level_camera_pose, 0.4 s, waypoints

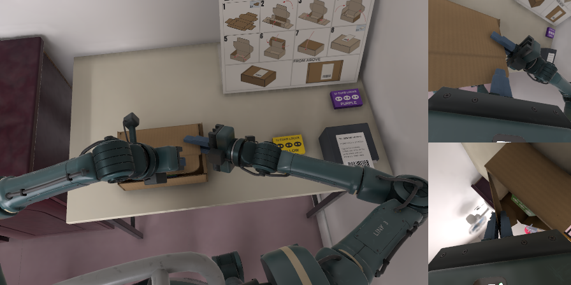R -72 812 339, -89 33 33, 10 83 -55, 7. L -86 725 255, 43 85 29, 90 -45 -3, 0. Base. Camera 1709, -1 92 38, 100 1 0
R482703335411533533510583445007 L479681314543585529590455497000 B500500500

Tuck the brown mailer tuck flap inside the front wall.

R482704335412534533511582444004 L479692309542580542590458490000
